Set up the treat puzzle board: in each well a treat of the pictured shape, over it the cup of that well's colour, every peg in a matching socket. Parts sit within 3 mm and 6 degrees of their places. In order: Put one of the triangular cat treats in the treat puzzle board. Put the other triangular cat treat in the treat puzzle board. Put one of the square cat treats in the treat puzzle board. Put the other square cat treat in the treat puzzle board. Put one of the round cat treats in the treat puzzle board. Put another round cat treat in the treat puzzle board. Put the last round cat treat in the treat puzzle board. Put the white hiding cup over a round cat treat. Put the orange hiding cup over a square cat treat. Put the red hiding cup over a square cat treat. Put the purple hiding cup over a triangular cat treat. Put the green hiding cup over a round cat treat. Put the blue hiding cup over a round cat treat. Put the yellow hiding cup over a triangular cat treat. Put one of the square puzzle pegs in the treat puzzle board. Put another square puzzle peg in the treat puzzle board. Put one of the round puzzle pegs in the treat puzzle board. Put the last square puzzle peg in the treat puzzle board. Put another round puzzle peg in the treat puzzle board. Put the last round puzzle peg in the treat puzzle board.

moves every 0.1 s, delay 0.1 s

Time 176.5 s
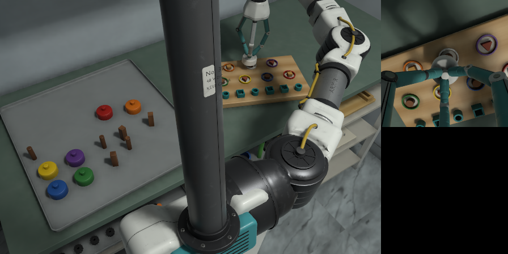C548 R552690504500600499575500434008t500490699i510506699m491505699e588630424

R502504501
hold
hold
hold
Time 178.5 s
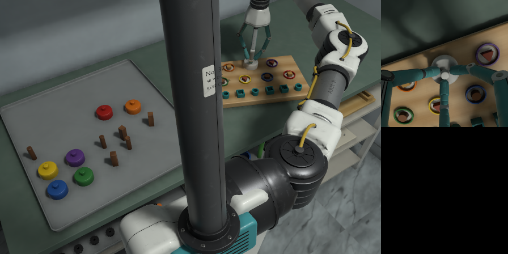C548 R553696506500600500575500434018t500484699i515508699m487507699e588632424

Ri500500499
Ri499500500
Ri499499500
Ri499499500
Ri499499500
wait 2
R499492498
R497485497t500498500i502501500m498501500
R485481491t500497500m497502500
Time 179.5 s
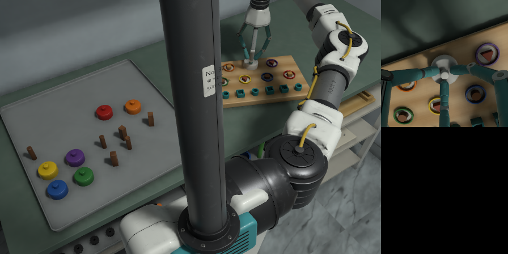C548 R553695506500600500575500434019t500484699i515508699m486508699e588632424

R470480484
R454485476i501501500
R443490471
R436495467
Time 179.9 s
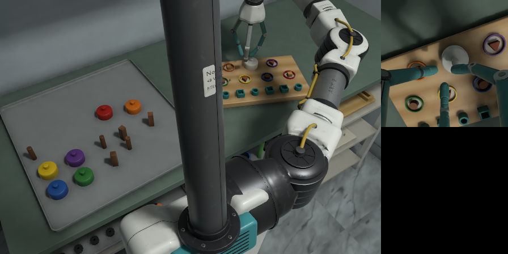C548 R546691503500600500575500434025t500481699i517509699m483510699e588631424

R434498466e484500508
R433498465
R433498465
R432498465500500501500
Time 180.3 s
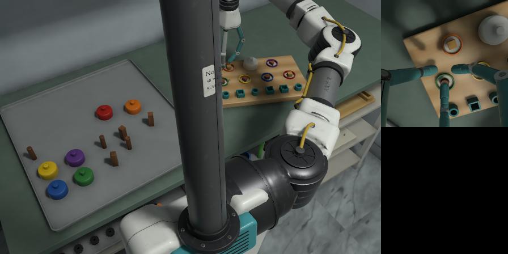C548 R522690491501600500575500434025t500481699i517509699m483510699e582631427

R433499465
R433499465
R433499465
R433498465
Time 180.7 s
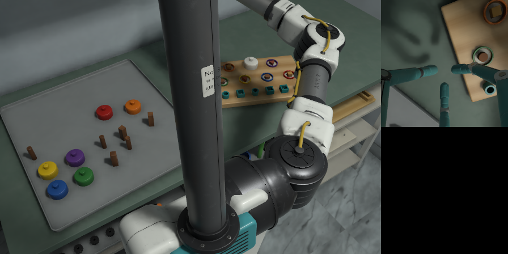C548 R501690481500600501575500434026t500481699i517509699m483510699e572631431

R433498466e456498512
R433499466
R433499466
R433500466
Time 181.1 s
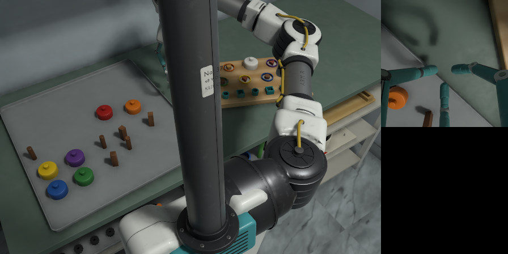C548 R479690471500600500575500434026t500481699i517509699m483510699e557630434

R435501466
R442503470
R451504474
R466506481
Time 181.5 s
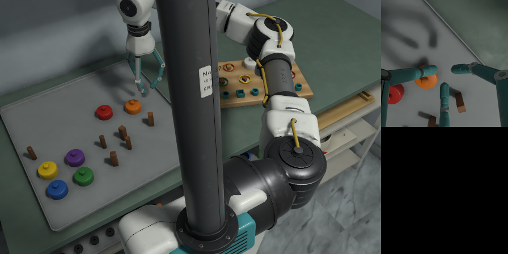C548 R461690462500600500575500434026t500481699i517509699m483510699e545630436

R479507488
R490506494
hold
hold
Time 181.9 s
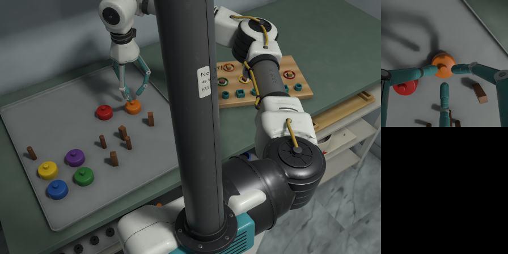C548 R452693457500600500575500434026t500481699i517509699m483510699e538631436

hold
hold
R500504498
R500510498
R500515499
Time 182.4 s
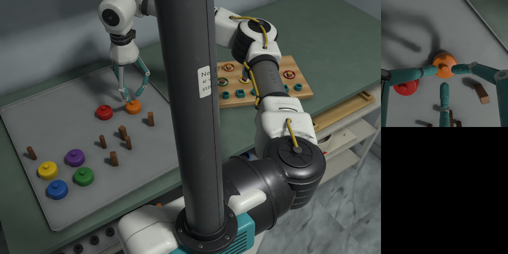C548 R452693457500600500575500434026t500481699i517509699m483510699e538632436

R500516499
R500513499
R499510499t500502500i498499500m502499500
R499506499500500500500t500504500i496498500m504497500
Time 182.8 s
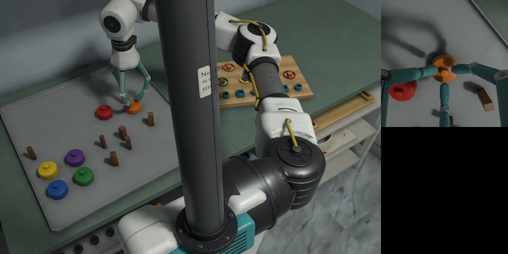C548 R452699457500600500575500434025t500481699i517509699m483510699e538635436

Rt500504500
R500501498t500504500i496498500m504498500
Rt500504500i496498500m504498500
Rt500504500i496498500m504498500
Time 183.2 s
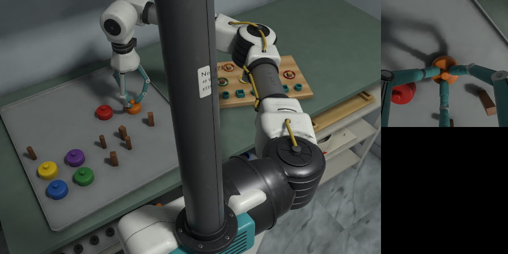C548 R452700457500600500575500434016t500485699i513507699m487507699e538635436

Rt500504500i496498500m504498500
Rt500499500i501500500m505497500
Rt500503499i496498498m504498498
R500498499t500507497i491495496m509495496
R500493500m507496496
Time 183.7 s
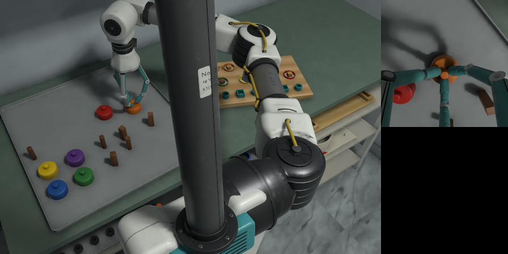C548 R452701457500600500575500434010t500488699i511506699m491505700e538635436

R502485501i491495497
R511474505
R523466511
R537464520i492494497
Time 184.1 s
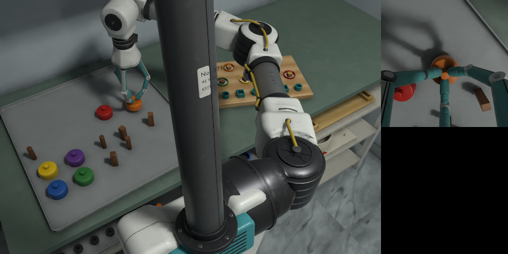C548 R453696458500600500575500434009t500489699i510506699m491505699e539634436

R548467526
R555475531
R559482533i491494497m508495497
R562489534t500507498
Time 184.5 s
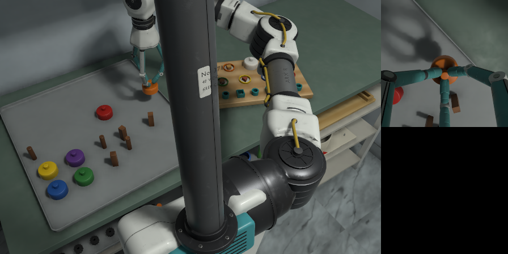C548 R468686467499600500575501434009t500489699i510506699m491505699e549629435

R563494534500500499500e540497493
R563496535i490494496e538497492
R563497535m509494497
R563498535i490493496
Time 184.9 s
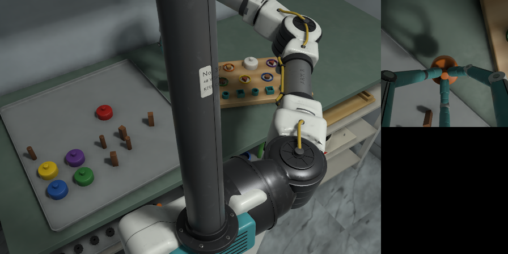C548 R489685478500600500575500434009t500489699i510506699m491505699e563628433

R563499534t500508498
R563500534m510494496
R562501534
R561504534t500508497i489493496
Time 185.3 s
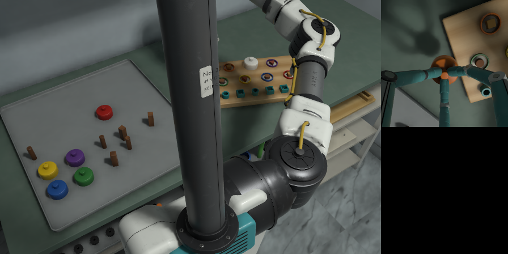C548 R509685490500600500575500434009t500489699i510506699m491505699e573628430

R559508533t500509497
R552512528i488492495
R543514523
R528514514
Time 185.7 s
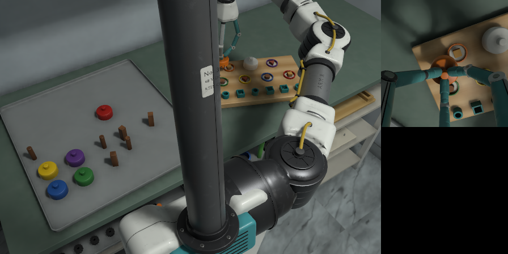C548 R529689501500600499575500434009t500489699i510506699m491505699e579630428

R516513508
R507509502
hold
hold
